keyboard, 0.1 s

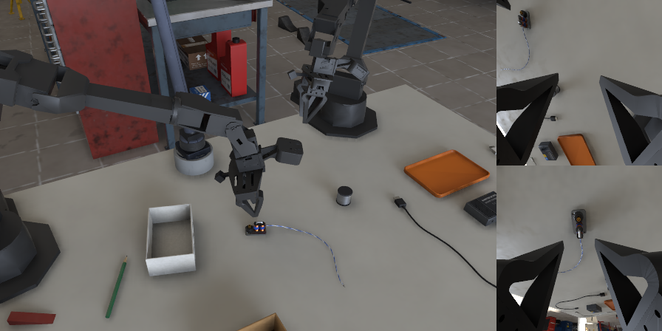R 14 586 610, 22 98 -1, 0 1 100, 38. L 132 500 820, -17 96 -24, -2 24 97, 51. Camera 1482, 0 62 78, 100 0 0

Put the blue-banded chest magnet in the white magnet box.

R> f1
